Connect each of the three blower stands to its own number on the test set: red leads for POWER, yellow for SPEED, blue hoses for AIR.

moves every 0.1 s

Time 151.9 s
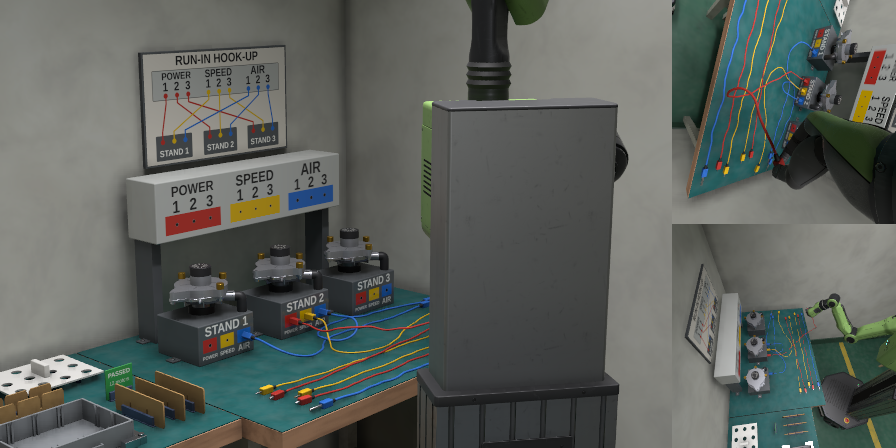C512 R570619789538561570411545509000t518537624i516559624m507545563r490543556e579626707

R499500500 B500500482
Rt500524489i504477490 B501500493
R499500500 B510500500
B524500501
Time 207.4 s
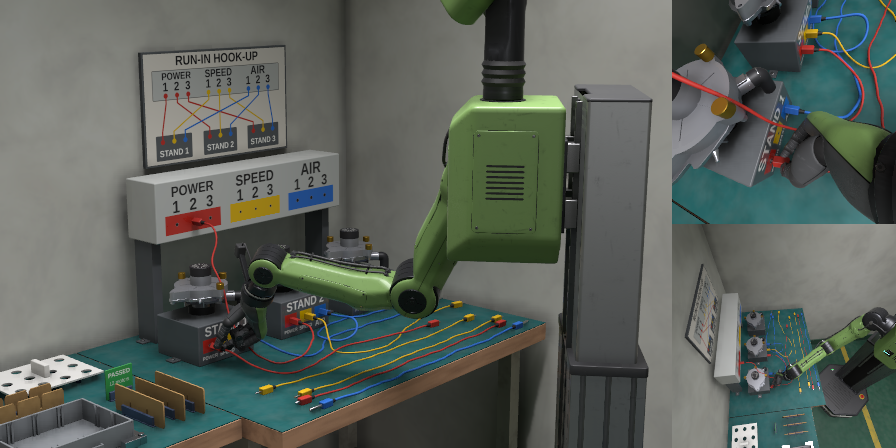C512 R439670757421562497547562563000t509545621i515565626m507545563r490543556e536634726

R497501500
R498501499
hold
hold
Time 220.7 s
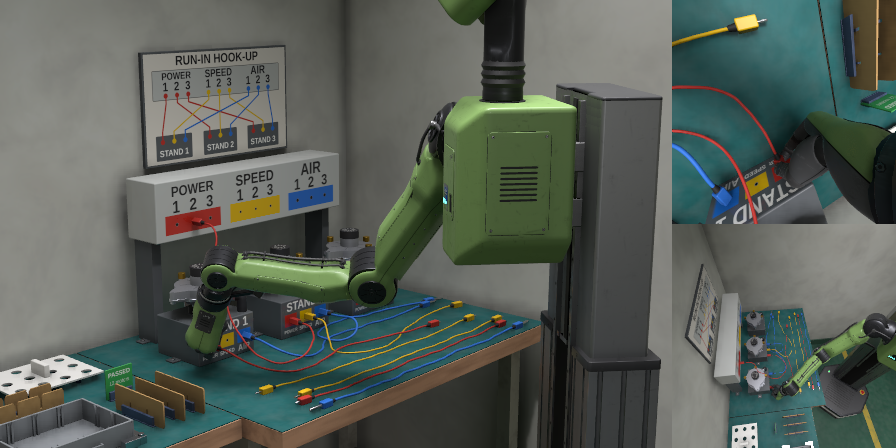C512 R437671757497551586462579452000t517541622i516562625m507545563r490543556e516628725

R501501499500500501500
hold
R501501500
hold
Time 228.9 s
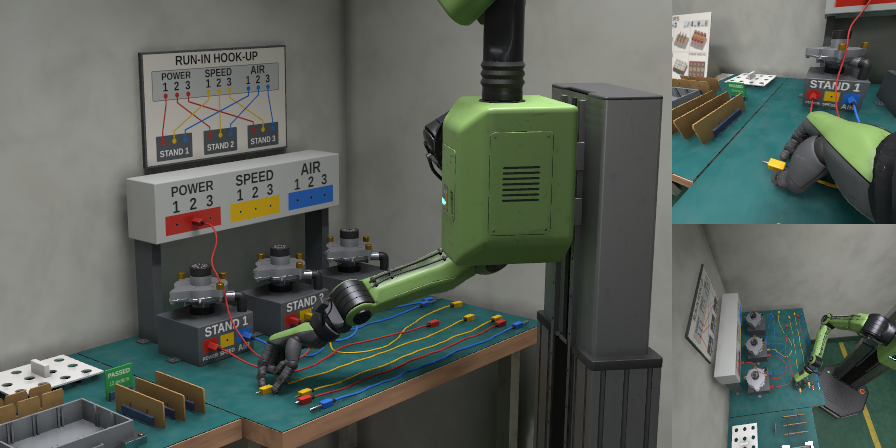C512 R468679722463583459425500566010t516530625i516564625m506544574r490540566e571619749

Rt499506500i500497501
Ri500495500
Rt499506499i500493499
Rt499506500i501493500
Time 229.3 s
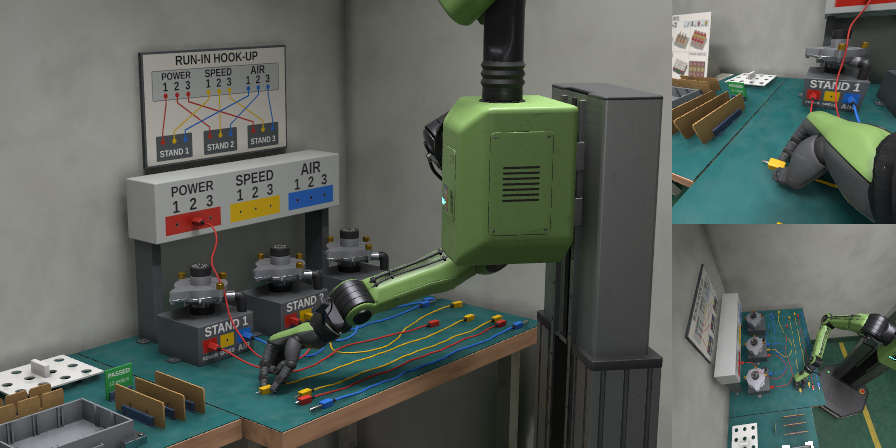C512 R468679722463583458425500566003t516534625i516560626m506544574r490540566e572619749

Rt499506498i501495498
Rt500516494i502486494m500500498r500500498
Rt502526488i504476488m500500497r500500497
Rt502529487i505474488r500500497
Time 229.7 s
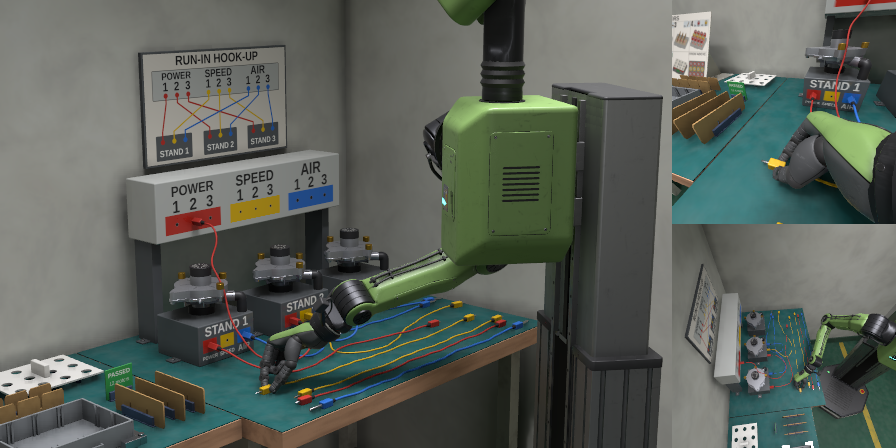C512 R468679722463583459425500567000t516536624i516558625m506544573r490540564e572619749

Rt502524490i504477490m500500497r500500497
R500499500t500515495i501484494m501500497r500500497
R501494501t500512496i501488496m501500497
R502488502m500500497r500501497
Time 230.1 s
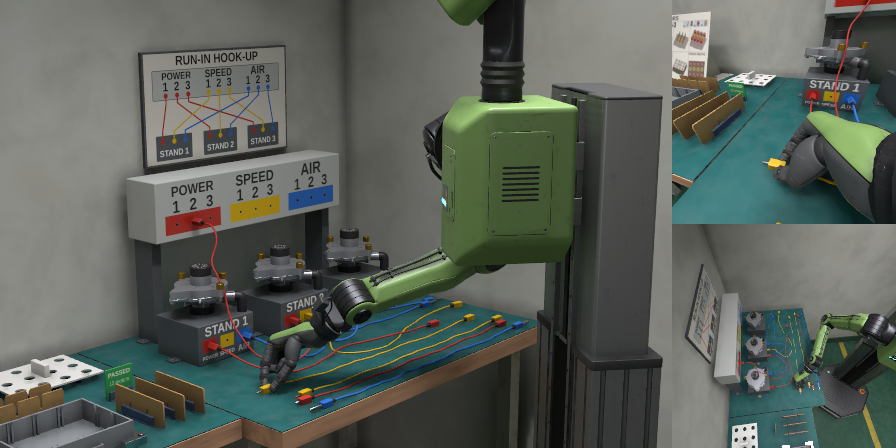C512 R468679722463583459425500567000t516536624i516559625m506544569r490540560e571618750

R504480505501500499500t501512496i502487495m500500497
R506474508502501497500m500500497r500501497
R508472509502507495500
R511474510502514494500t502514495i503486495m500500497r500501498
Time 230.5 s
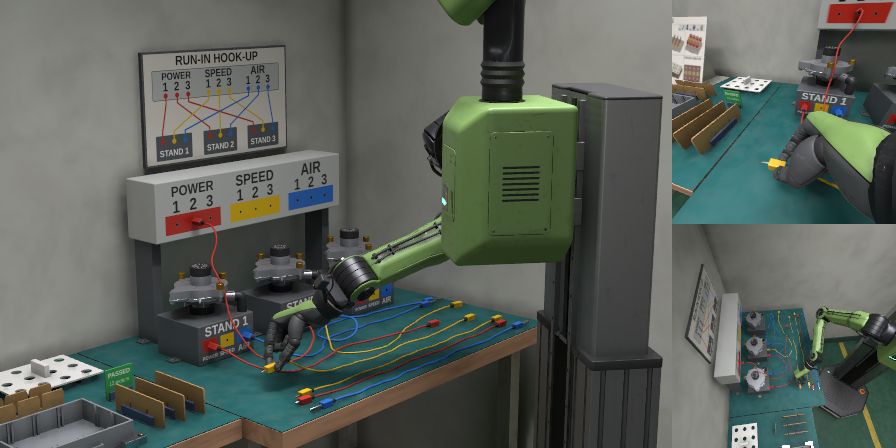C512 R470670725465585461427501568001t515536624i516559625m507544566r490542557e567605761

R513477512503519494500t502517494i503483494
R514479514504523495500t502519493i503481492m500501498r500501499
R516481516504525496500t502522491i503478490
R517483517503526497500t503524490i505476489
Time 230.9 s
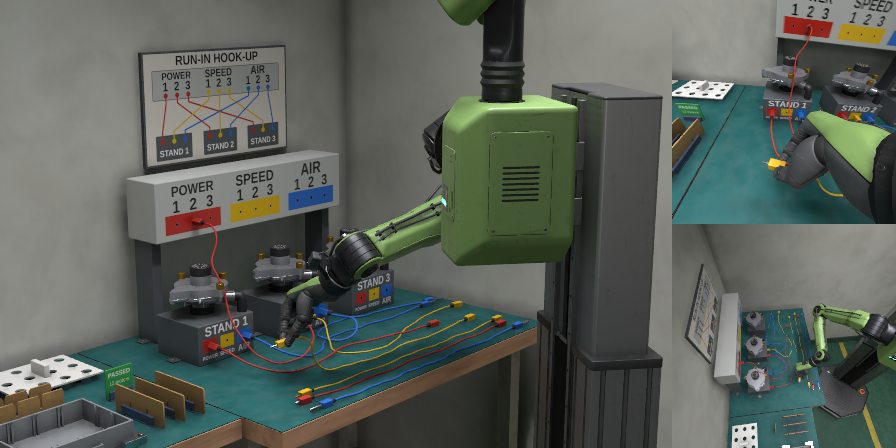C512 R476659733462590478455503589001t516536624i517558625m507545563r490543556e564600765

R518485519503527499500t504527488i504474487
R519486520503527499500i501474487
R518488520504526500500t507527488
R517490519504524500500
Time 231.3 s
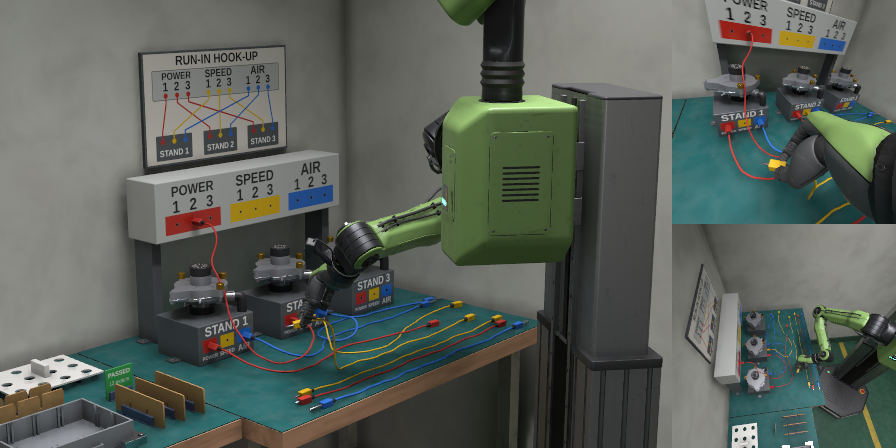C512 R484652742458591499494499600000t515536624i516558625m507545563r490543555e563603763

R516492517504521500500
R514493516504516501500
R511495513504510500500
R508497510504506499500t503524490i504477490
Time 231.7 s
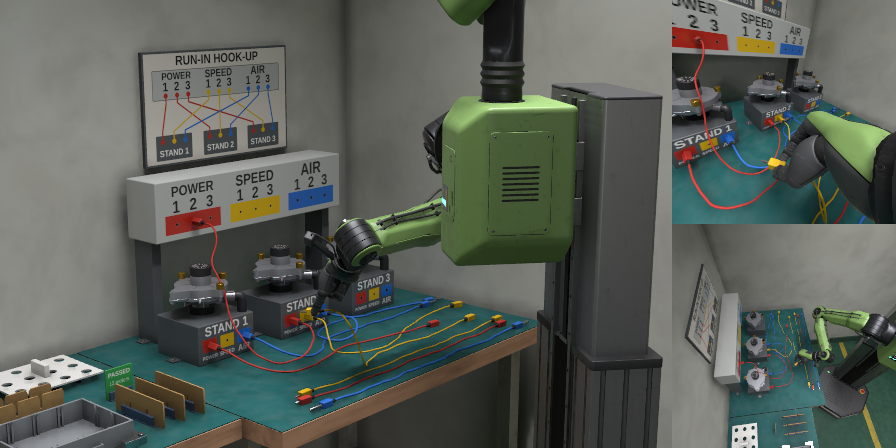C512 R490650749458590513517494598000t517536624i516558625m507545563r490543555e562603763

R505498506t502516494i503485494m500500499
Rt501512496i501488496
hold
hold
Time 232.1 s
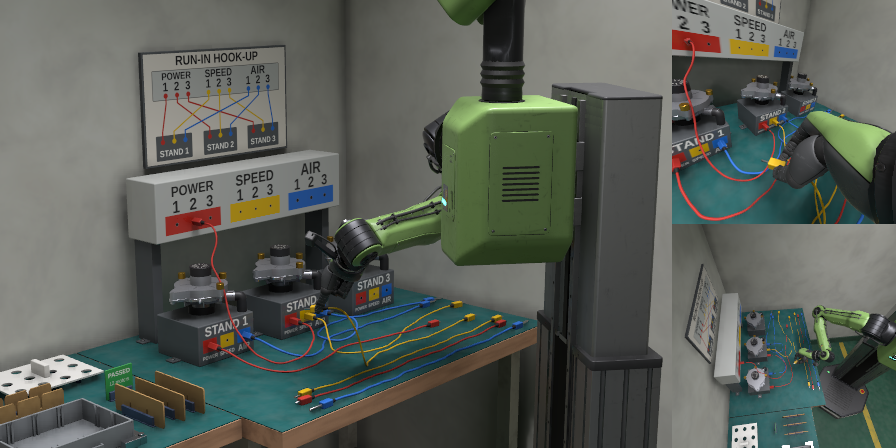C512 R492649751460590517521491597001t517536624i516559625m507545562r490543555e562602764

hold
B500500505
B500500520
R499500500 B500500538
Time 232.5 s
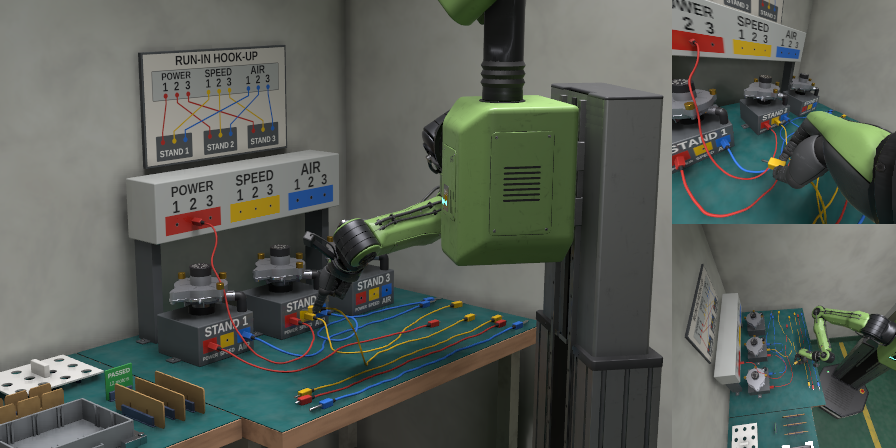C512 R489649749459590516518491598001t517536624i516559625m507545562r490543555e559602763

R498500499 B500500549
B500500549
B500500539
B500500520
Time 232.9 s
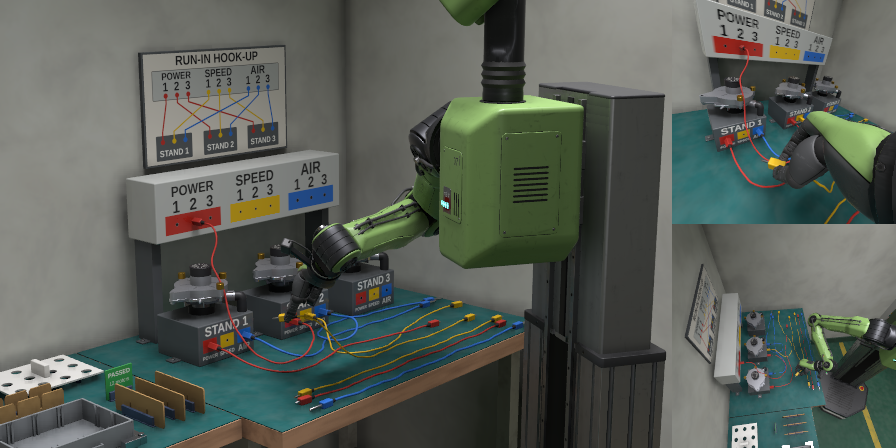C512 R477649737458590511506491599001t517536624i516559625m507545562r490543555e544603760

hold
R501500501
hold
hold
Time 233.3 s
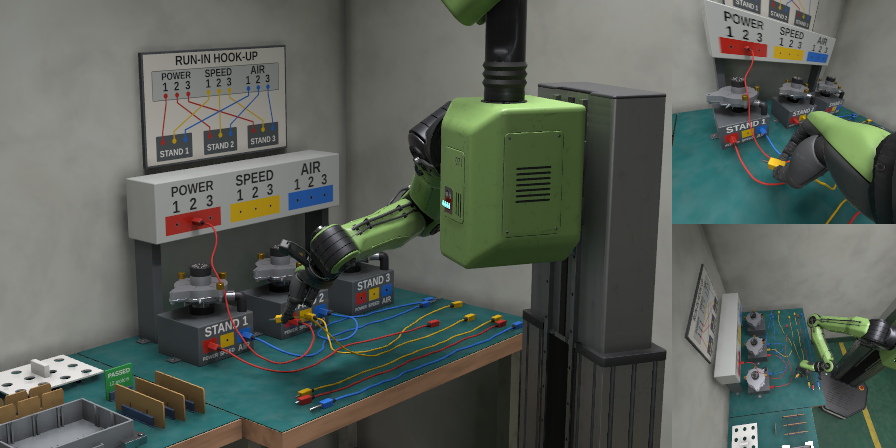C512 R476649735457590510504491599001t517536624i516559625m507545562r490543555e543602760

hold
R496496502501501501500
R492493506502503502500
R485494510502507505500
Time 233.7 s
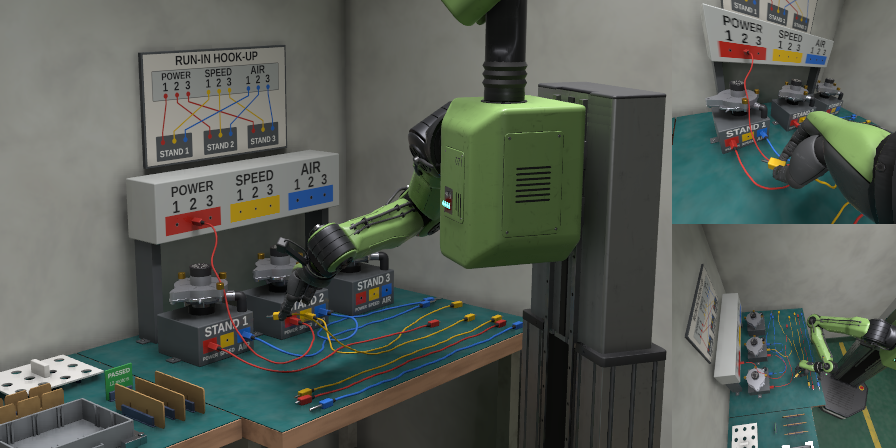C512 R474648737456589512506489599001t517536624i516559625m507545562r490543555e542603760

R479498514500512507500
R477511517497518507500
R477523517494522506500
R478533516492525505500t501513496i503485495m500500501
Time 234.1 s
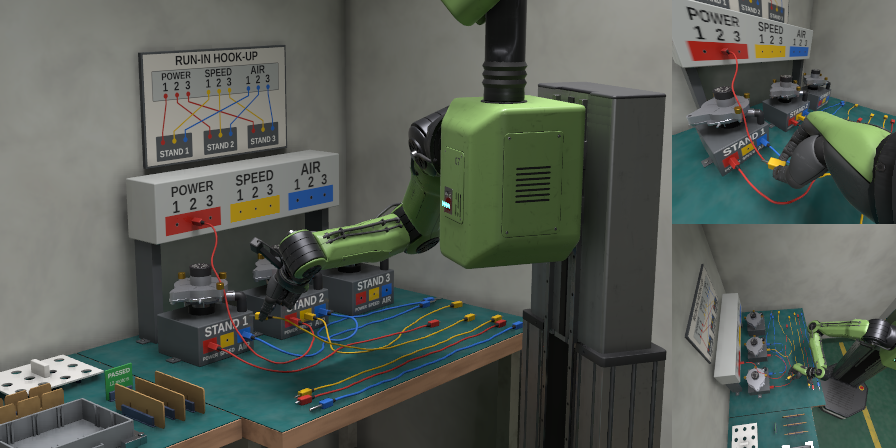C512 R464652744452585520532495595001t517536624i516559625m507545562r490543555e537612753

R479538516492526505500t501516494i503483493
R477536519494524504500t501519493i503480492
R475530523496520503500t502522491i504478490
R478521526499512502500t503525490i505476489
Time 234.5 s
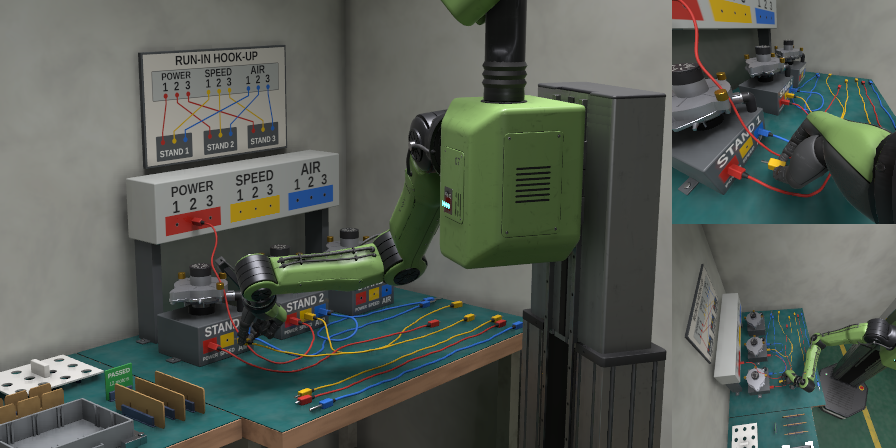C512 R453668752456585529563506577001t516536624i516558625m507545563r490543555e527623740

R484512527501505502500t503527488i505474487
R495505522502502501500
R504501514503500500500t502528487i505473487
R505499507t502525490i504476490
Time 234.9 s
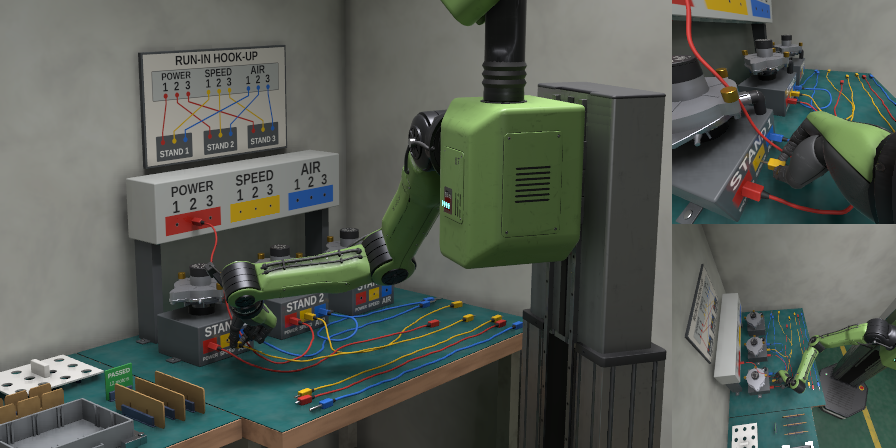C512 R450671761457584533567505574000t516537624i517558625m507545563r490543555e524622740

R502499502501500500500t501516494i502484494m500500499
Rt501513496i502487496
Ri502486495
hold
